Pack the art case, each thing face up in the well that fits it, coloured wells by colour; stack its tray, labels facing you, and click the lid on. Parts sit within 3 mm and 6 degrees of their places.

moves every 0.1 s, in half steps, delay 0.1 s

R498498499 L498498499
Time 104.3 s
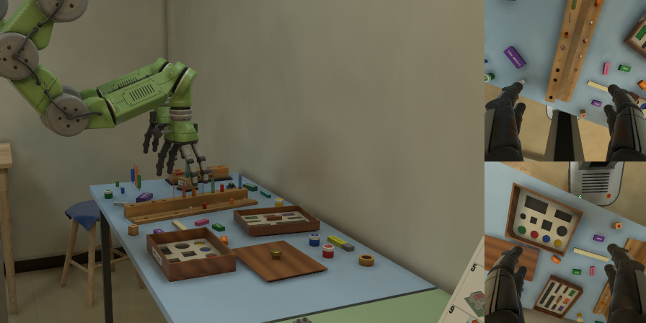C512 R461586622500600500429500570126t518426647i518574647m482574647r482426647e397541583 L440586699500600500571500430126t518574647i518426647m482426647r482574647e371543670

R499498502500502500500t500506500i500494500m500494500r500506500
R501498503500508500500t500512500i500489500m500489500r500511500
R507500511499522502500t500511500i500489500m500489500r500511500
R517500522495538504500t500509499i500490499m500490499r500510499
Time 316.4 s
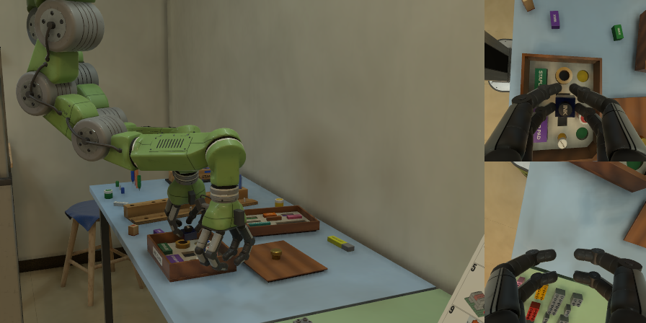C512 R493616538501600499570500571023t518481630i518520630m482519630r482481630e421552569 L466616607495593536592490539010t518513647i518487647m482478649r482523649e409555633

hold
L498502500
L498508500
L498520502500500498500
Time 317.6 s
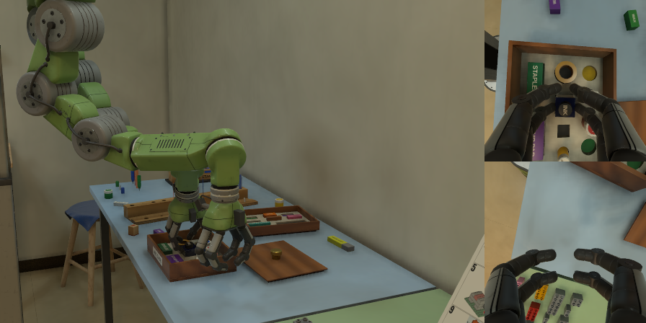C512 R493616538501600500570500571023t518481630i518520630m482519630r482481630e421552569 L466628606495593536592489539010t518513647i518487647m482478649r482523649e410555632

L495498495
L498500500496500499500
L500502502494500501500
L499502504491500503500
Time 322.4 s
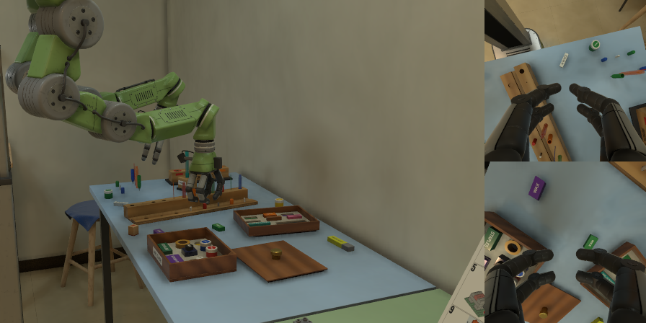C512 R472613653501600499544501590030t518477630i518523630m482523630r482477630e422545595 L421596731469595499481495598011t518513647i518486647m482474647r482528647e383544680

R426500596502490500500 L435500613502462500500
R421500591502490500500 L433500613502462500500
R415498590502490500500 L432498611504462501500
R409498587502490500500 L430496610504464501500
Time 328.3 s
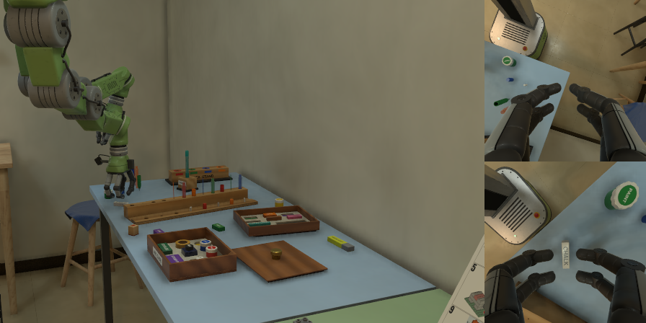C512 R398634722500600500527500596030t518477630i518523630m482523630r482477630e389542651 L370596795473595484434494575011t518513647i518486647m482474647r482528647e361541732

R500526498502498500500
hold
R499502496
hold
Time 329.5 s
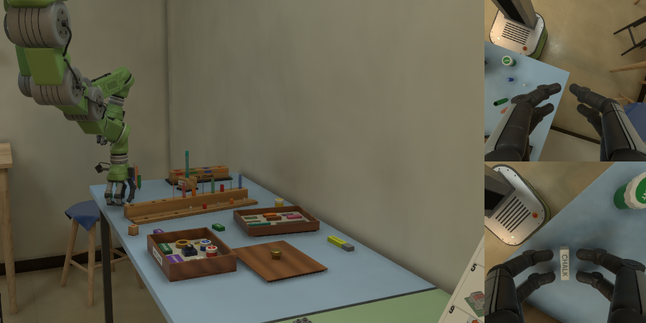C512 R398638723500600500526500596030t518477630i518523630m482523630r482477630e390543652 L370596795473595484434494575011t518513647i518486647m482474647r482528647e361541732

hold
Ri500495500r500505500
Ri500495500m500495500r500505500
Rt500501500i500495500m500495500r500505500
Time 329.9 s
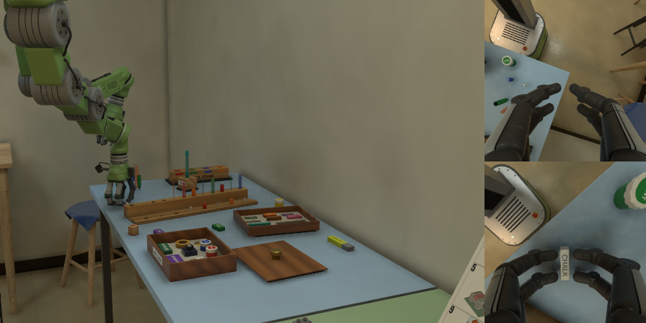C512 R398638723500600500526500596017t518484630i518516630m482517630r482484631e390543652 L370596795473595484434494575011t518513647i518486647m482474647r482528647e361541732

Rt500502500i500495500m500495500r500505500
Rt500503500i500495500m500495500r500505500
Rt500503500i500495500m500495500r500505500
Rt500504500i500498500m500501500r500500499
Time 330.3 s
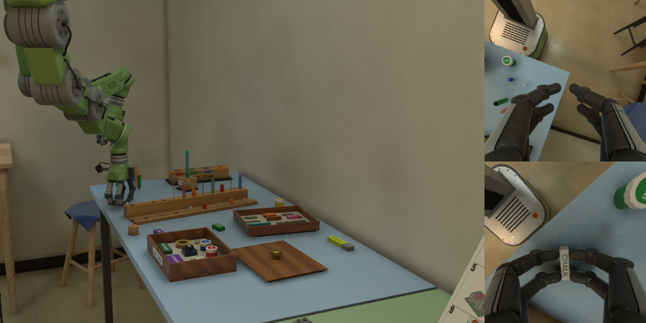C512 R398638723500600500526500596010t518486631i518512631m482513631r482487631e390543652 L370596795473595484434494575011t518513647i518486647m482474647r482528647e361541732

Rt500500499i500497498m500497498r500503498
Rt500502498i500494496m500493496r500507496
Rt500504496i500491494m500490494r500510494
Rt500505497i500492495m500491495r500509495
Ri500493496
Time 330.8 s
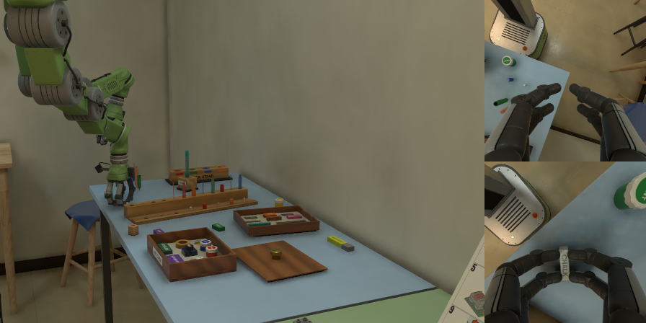C512 R398638723500600500526500596008t518487629i518511630m482512630r482488630e390543652 L370596795473595484434494575011t518513647i518486647m482474647r482528647e361541732

Rt500504498m500492496
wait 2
R503492492
R511484483498498500500
R526466462496492499500
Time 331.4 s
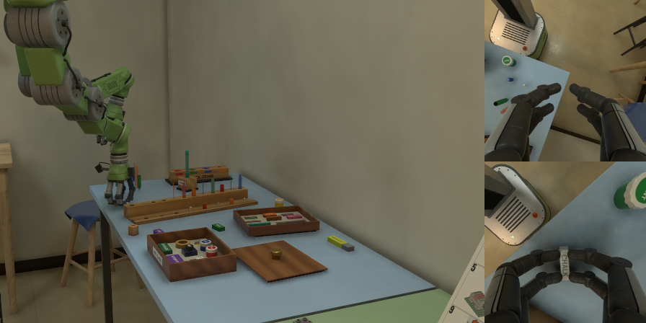C512 R399637722500600500526500597008t518487629i518511630m482512630r482488630e390543651 L370596795473595484434494575011t518513647i518486647m482474647r482528647e361541732

R544448440496488499500
R560438418494484499500
R570438406492480499500
R574456402492478499500
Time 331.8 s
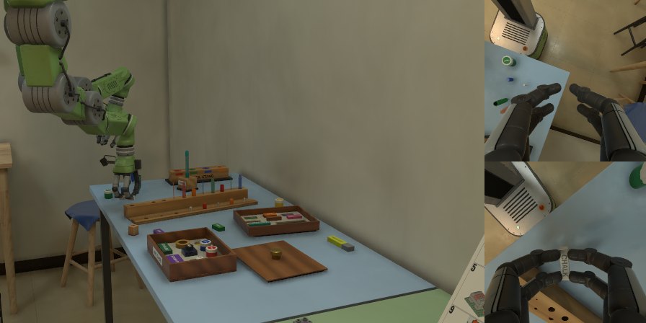C512 R410626709501600497517503599008t518487629i518511630m482512630r482488630e393545634 L370596795473595484434494575011t518513647i518486647m482474647r482528647e361541732

R574476402490478496500
R575490400490480496500
R575496400490480496500
R575500400490478496500e504516448
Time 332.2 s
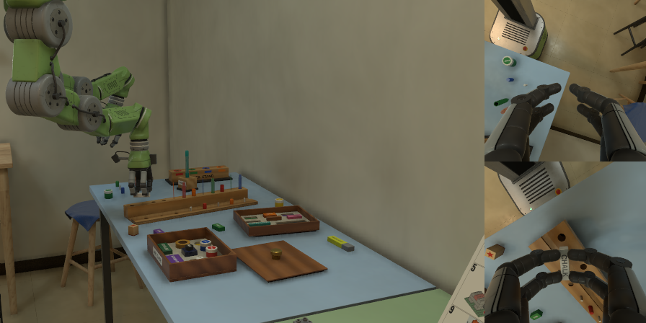C512 R428621685503600492499508600008t518487629i518511630m482512630r482488630e394546621 L370596795473595484434494575011t518513647i518486647m482474647r482528647e361541732

R575500400492478497500e502518452
R575500400492480497500e499514455
R572500402493480495500e498510461
R564500413493482495500e497512467 Le502498502
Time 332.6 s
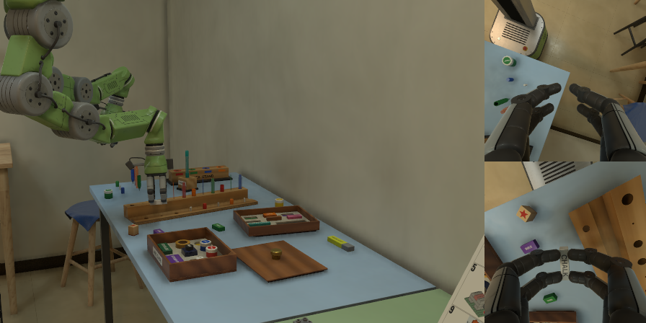C512 R442621667506599488486512598008t518487629i518511630m482512630r482488630e394550610 L370596795473595484434494575011t518513647i518486647m482474647r482528647e361541732

R552500429495486495500
R534500453495490495500
R516500476496494497500
R506500489
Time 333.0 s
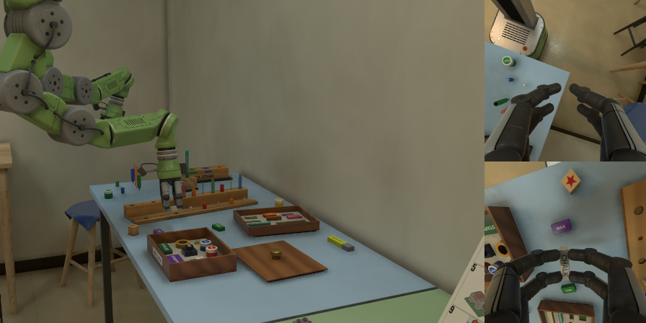C512 R452621654510598486477516596008t518487629i518511630m482512630r482488630e393551606 L370596795473595484434494575011t518513647i518486647m482474647r482528647e361541732

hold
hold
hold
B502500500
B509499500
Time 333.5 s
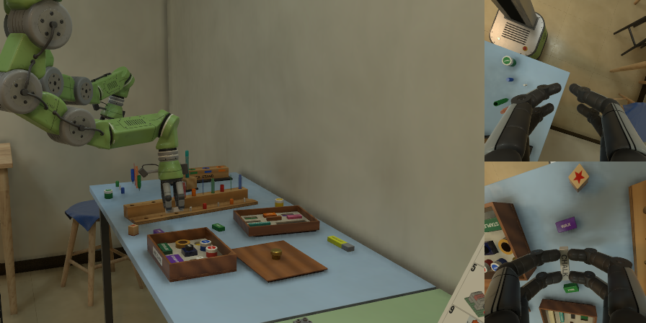C512 R452621654510598486476517596008t518487629i518511630m482512630r482488630e394551606 L370596795473595484434494575011t518513647i518486647m482474647r482528647e361541732

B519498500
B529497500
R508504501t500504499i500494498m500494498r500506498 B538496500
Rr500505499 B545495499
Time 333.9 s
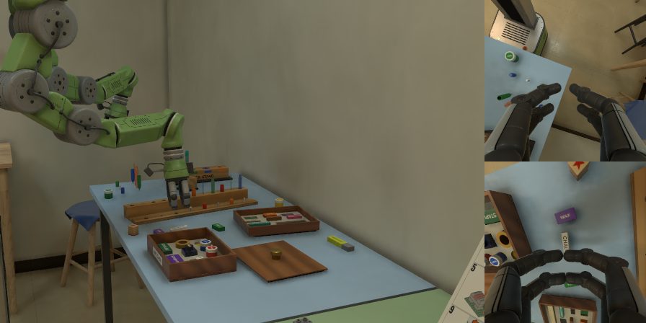C512 R460621656511598486477517596000t518490628i518505626m482507627r482494627e405551610 L377595797474595484434494575011t518513647i518486647m482474647r482528647e372541735

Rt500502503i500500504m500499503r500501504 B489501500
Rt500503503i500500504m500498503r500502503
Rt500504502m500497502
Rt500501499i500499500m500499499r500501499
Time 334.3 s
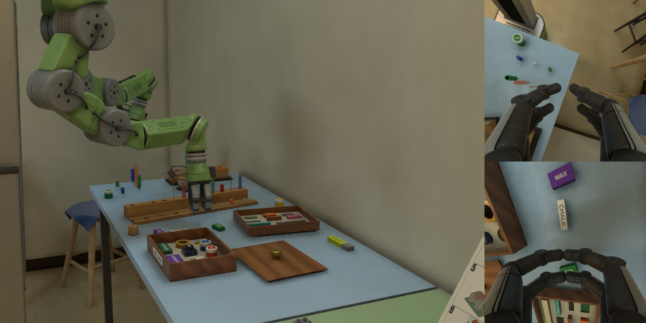C512 R467624658508598485476517596000t518492631i518505631m482507631r482494631e400551606 L385598799471594483434493575011t518513647i518486647m482474647r482528647e368541732

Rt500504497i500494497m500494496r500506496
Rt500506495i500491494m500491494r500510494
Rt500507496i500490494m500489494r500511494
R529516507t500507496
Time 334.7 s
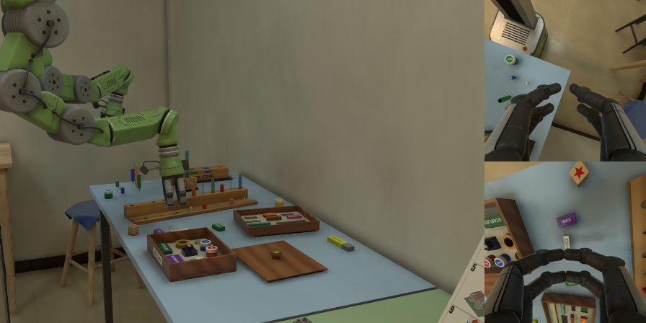C512 R457620655511598486477517596000t518493630i518504630m482506631r482495630e401551609 L374595796474595484434494575011t518513647i518486647m482474647r482528647e369541735

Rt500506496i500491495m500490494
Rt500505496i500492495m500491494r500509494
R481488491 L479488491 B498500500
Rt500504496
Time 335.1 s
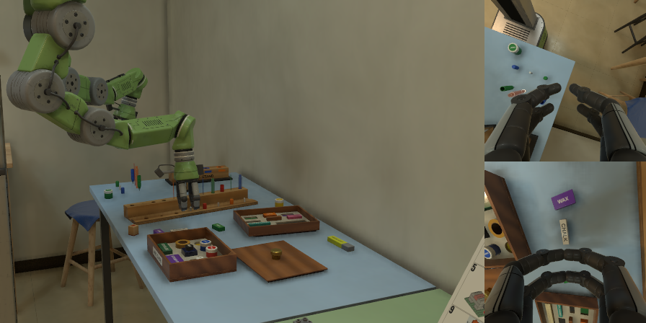C512 R461621656510598486477517596000t518493630i518504630m482506631r482495630e402551609 L379596798473595484434494575011t518513647i518486647m482474647r482528647e369541734

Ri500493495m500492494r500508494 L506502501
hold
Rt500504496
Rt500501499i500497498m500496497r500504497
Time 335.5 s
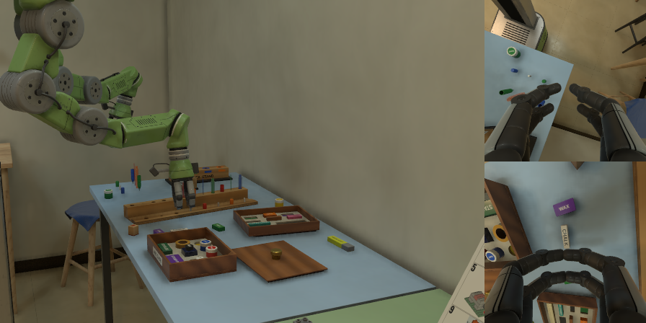C512 R461622657510598485477517596000t518493630i518504629m482506630r482495630e402551609 L378596798473595484434494575011t518513647i518486647m482474647r482528647e369541735

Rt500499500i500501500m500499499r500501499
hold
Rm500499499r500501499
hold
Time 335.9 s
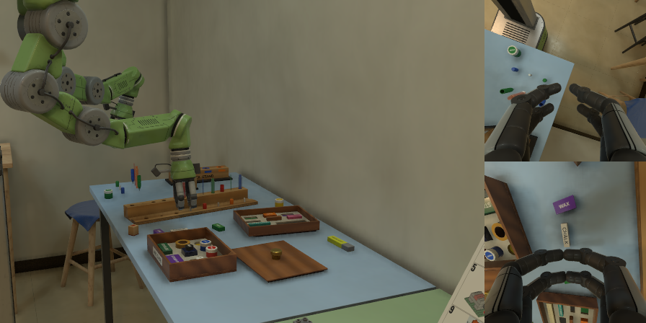C512 R461621656510598486477517596000t518491630i518505629m482507630r482494630e402551609 L378596797473595484434494575011t518513647i518486647m482474647r482528647e369541735

Rt500501499i500498499m500498498r500502498
R497502495504498503500t500496500i500504500m500503500r500496500
R489504490509494506500t500488501i500514501m500513501r500486501
R479514480514490512500t500484501i500519501m500518501r500481501
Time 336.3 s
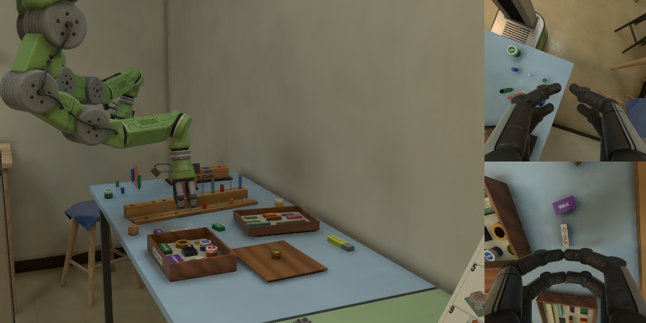C512 R460622656509599489474513596007t518487630i518509629m482511630r482490630e401552608 L379596798473595484434494575011t518513647i518486647m482474647r482528647e369541735

R473522478518486515500i500516501
R479520480516490513500t500495500i500508501m500508500r500492500
R487514490509494507500m500502500
R495508495504496503500t500501500
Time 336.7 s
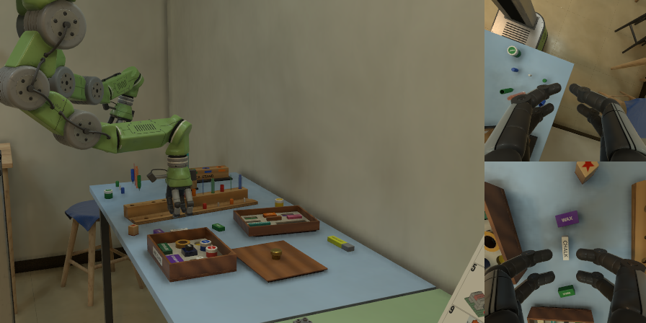C512 R456626653501600499467501594033t518475631i518524631m482525631r482475630e398553603 L378596798473595484434494575011t518513647i518486647m482474647r482528647e369541735

Rr500501500
Rm500499500
Ri500499500
hold
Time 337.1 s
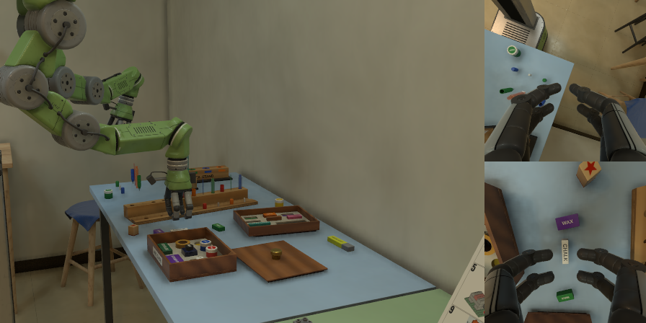C512 R455627653500600500466500594032t518476631i518524631m482524630r482476630e397553603 L378596798473595484434494575011t518513647i518486647m482474647r482528647e369541735

Rt500501500m500499500r500501500
R498502498
R500508498
R500520498
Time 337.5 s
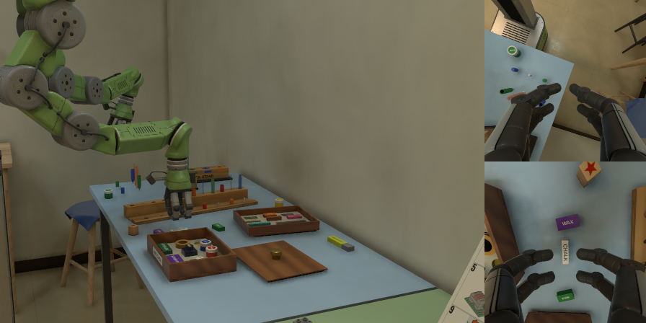C512 R455627653500600500466500594030t518477631i518523631m482523630r482477630e397553603 L378596798473595484434494575011t518513647i518486647m482474647r482528647e369541735

R500540498
R502550498
R500542498
R498524498
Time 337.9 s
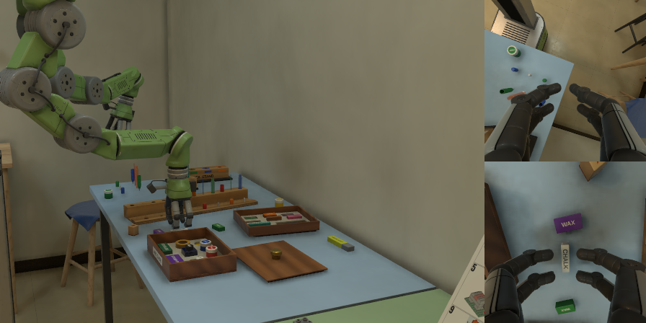C512 R456635653500600499466500594030t518477631i518523631m482523630r482477630e399556604 L378596798473595484434494575011t518513647i518486647m482474647r482528647e369541735

R498510498
hold
hold
Ri500499500
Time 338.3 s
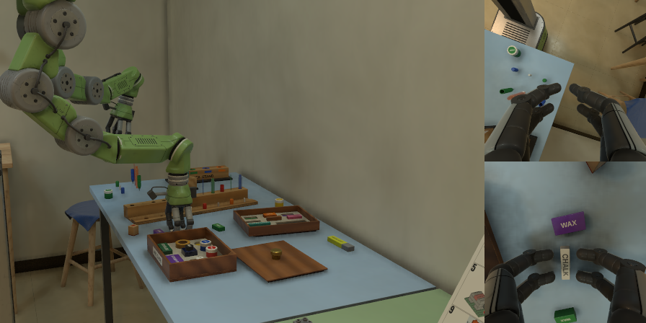C512 R456638653500600500466500594030t518477631i518523631m482523630r482477630e399556604 L378596798473595484434494575011t518513647i518486647m482474647r482528647e369541735

Rt500504500i500495500m500495500r500504500
Ri500495500
Rt500504500i500495500m500495500r500505500
Rt500503500i500495500m500495500r500504500
Rt500503500i500495500m500495500r500504500
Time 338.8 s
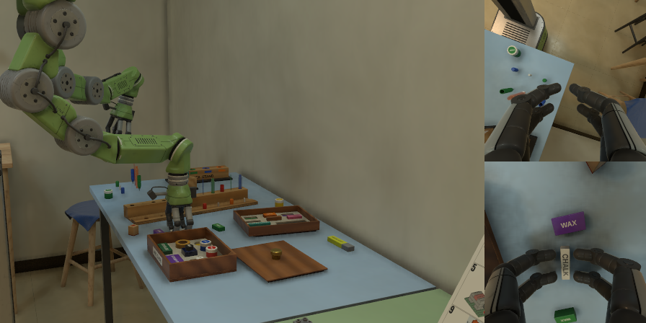C512 R456638653500600500466500594021t518481631i518518631m482518630r482481630e399556604 L378596798473595484434494575011t518513647i518486647m482474647r482528647e369541735

Rt500503500i500495500m500495500r500504500
Rt500503500i500495500m500495500r500504500
Rt500504500i500495500m500495500r500504500
Rt500504500i500495500m500495500r500504500
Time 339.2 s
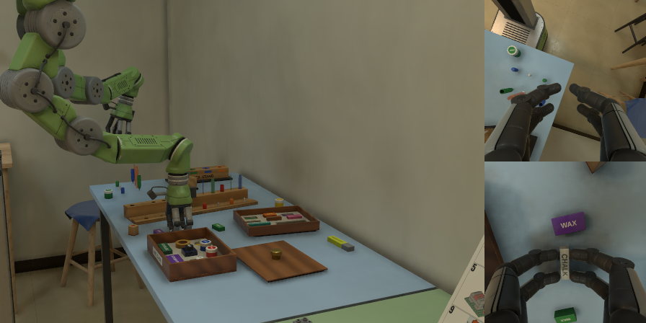C512 R456638653500600500466500594012t518485631i518512631m482513631r482486630e399556604 L378596798473595484434494575011t518513647i518486647m482474647r482528647e369541735

Rt500500499i500498499m500499499r500501500
Rt500502498i500495497m500496497r500504498
Rt500504496i500492494m500492494r500508495
Rt500506497i500491495m500491495r500509495
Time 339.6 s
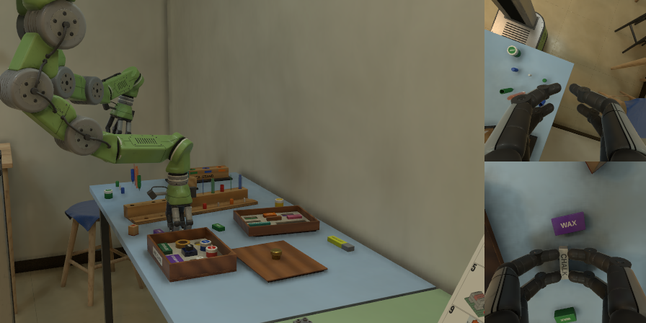C512 R456638653500600500466500594009t518485630i518511631m482511630r482486630e399556604 L378596798473595484434494575011t518513647i518486647m482474647r482528647e369541735

Rt500505497
hold
hold
R503494505496502497500
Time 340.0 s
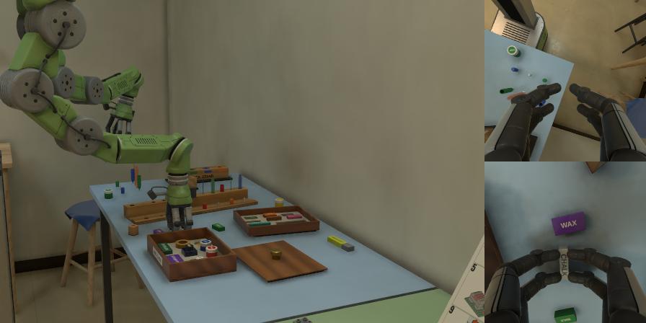C512 R456638653500600500466500594008t518486630i518510630m482511630r482487630e399556604 L378596798473595484434494575011t518513647i518486647m482474647r482528647e369541735

R508484511491506493500
R515464521484510487500
R518446527480512485500
R513438520483510489500
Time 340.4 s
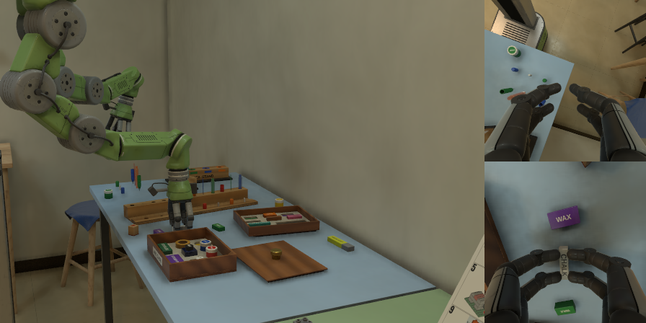C512 R458632656506599491471511595008t518486630i518510630m482511630r482487630e402554609 L378596798473595484434494575011t518513647i518486647m482474647r482528647e369541735

R507440507
R500458500
R499476496500500500500
hold
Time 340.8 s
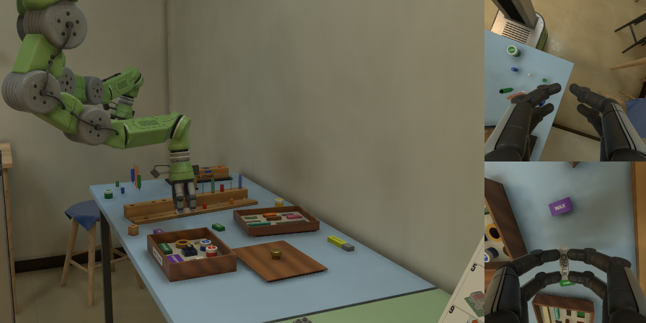C512 R459622658509598485475517595008t518486630i518510630m482511630r482487630e402551610 L378596798473595484434494575011t518513647i518486647m482474647r482528647e369541735

hold
hold
hold
hold
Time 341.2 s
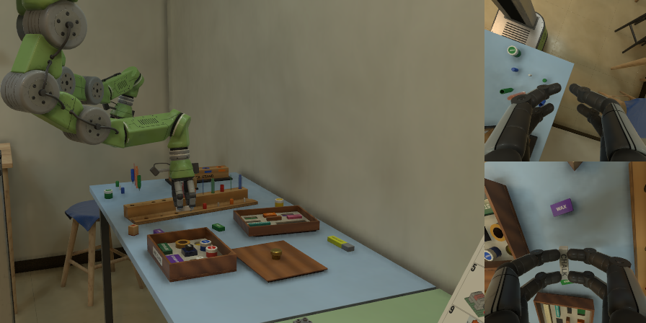C512 R460621658509598485475517595008t518486630i518510630m482511630r482487630e402551610 L378596798473595484434494575011t518513647i518486647m482474647r482528647e369541735

R500498498
hold
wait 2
B503500500
B510499500
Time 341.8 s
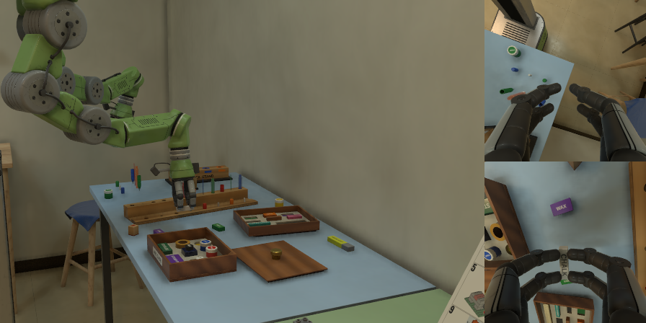C512 R460621658509598485475517595008t518486630i518510630m482511630r482487630e403551610 L378596798473595484434494575011t518513647i518486647m482474647r482528647e370541735

B521497500
B532495500
B541494500
B547494500
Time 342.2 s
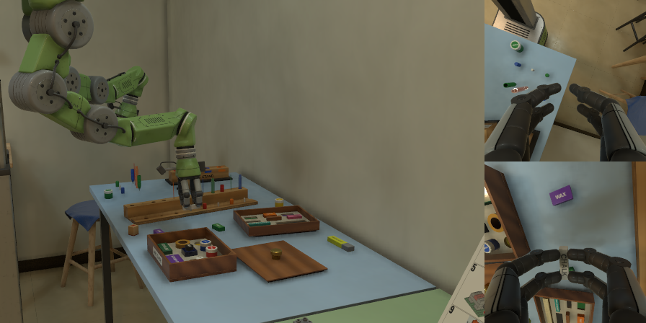C512 R472621661510598485475517595008t518486630i518510630m482511630r482487630e415551613 L390596801473595484434494575011t518513647i518486647m482474647r482528647e382541738

B551493500
R500500500 B553492500
B552492500
Rt500504498i500492495r500509495 B549493500
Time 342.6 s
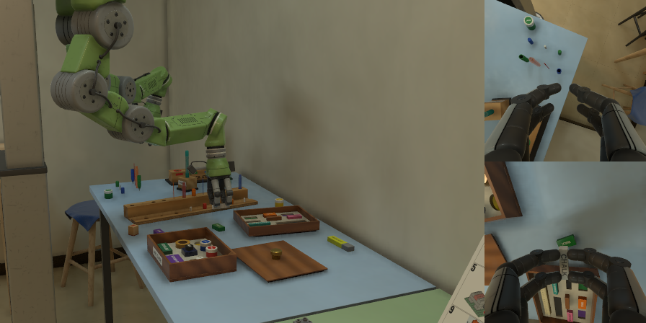C512 R495622667509598485475517595008t518486630i518510630m482511630r482487630e437551619 L413596807473595484434494575011t518513647i518486647m482474647r482528647e404541744

B543494500
R496498497 B535495500
B526496500
B516498500
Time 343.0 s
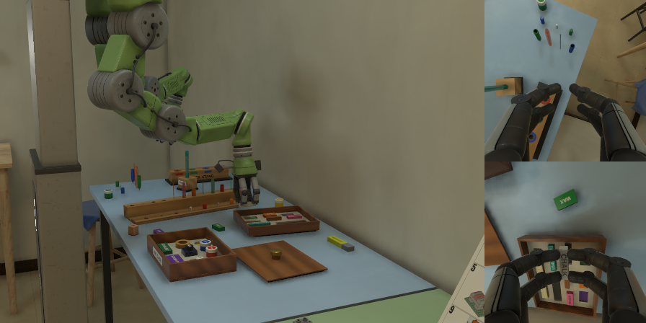C512 R509622671509598485475517595008t518486630i518510630m482511630r482487630e452551623 L428596811473595484434494575011t518513647i518486647m482474647r482528647e419541748

hold
hold
hold
hold
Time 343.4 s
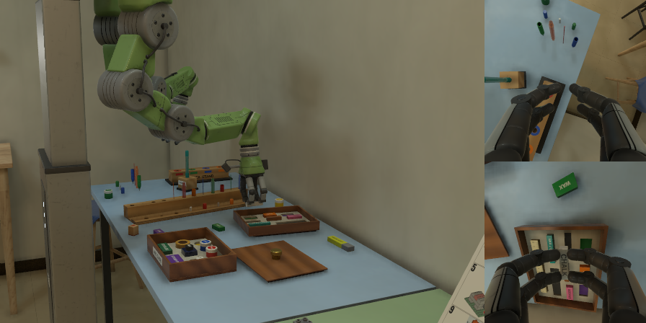C512 R511621671510598485475517595008t518486630i518510630m482511630r482487630e453551623 L429596811473595484434494575011t518513647i518486647m482474647r482528647e420541748

hold
hold
hold
hold
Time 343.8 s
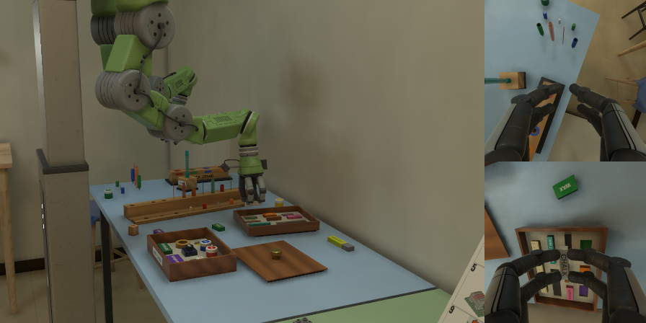C512 R511622671509598485475517595008t518486630i518510630m482511630r482487630e454551624 L430596811473595484434494575011t518513647i518486647m482474647r482528647e421541748

hold
hold
R492506497
R490516496
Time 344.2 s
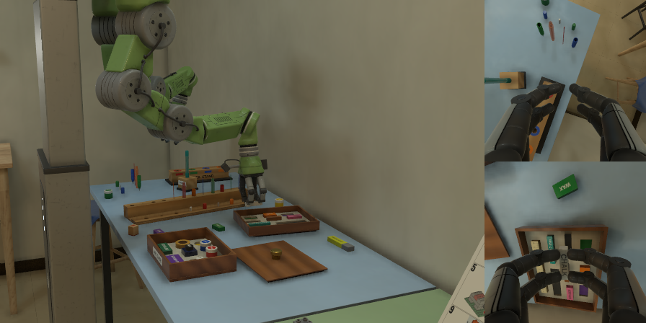C512 R511621671510598485475517595008t518486630i518510630m482511630r482487630e453551623 L429596811473595484434494575011t518513647i518486647m482474647r482528647e420541748

R492520497500500498500
R496518497
R499512496
R499504496
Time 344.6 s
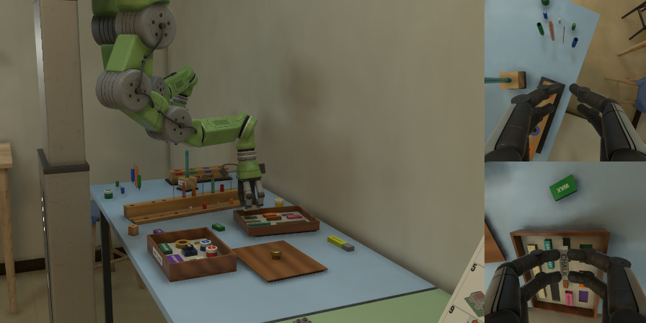C512 R510626671510598485475517595008t518486630i518510630m482511630r482487630e453552623 L430596811473595484434494575011t518513647i518486647m482474647r482528647e420541748

R498500498
hold
hold
R502506498
R505514497502500498500
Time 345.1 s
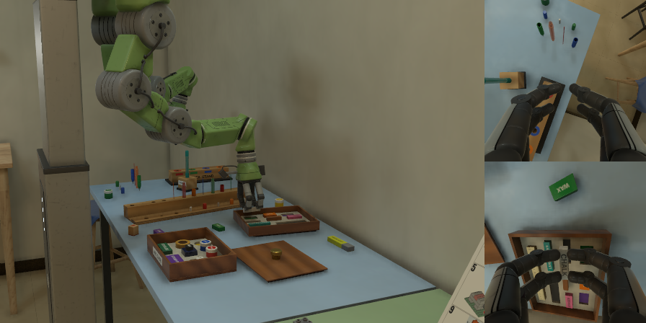C512 R510626671510598485475517595008t518486630i518510630m482511630r482487630e453553623 L430596811473595484434494575011t518513647i518486647m482474647r482528647e420541748

R505528495
R503540494501498496500
R501532496t500503499r500510494
R500516498
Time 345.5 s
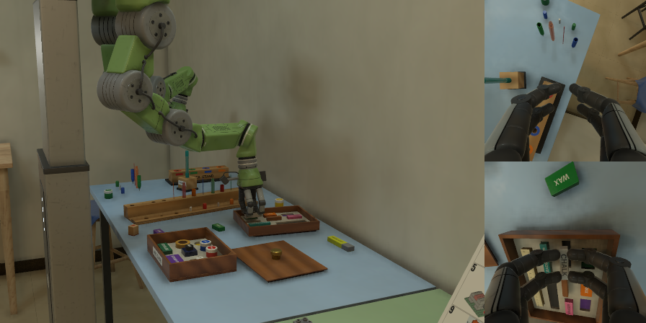C512 R511633671512598486475517595008t518486630i518510630m482511630r482487630e453555623 L430596811473595484434494575011t518513647i518486647m482474647r482528647e420541748

R498506500502500500500
R494502501
R492502501
R494502499502500500500
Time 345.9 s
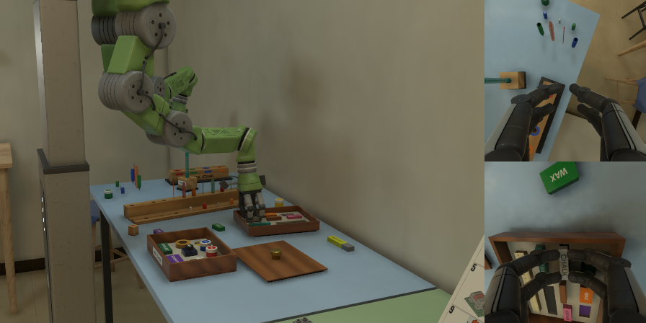C512 R510634671512598486475516595008t518486630i518510630m482511630r482487630e453555623 L430596811473595484434494575011t518513647i518486647m482474647r482528647e420541748

R496500497509500506500
R498502498517500511500
R503502494520500513500
R505500495518500513500
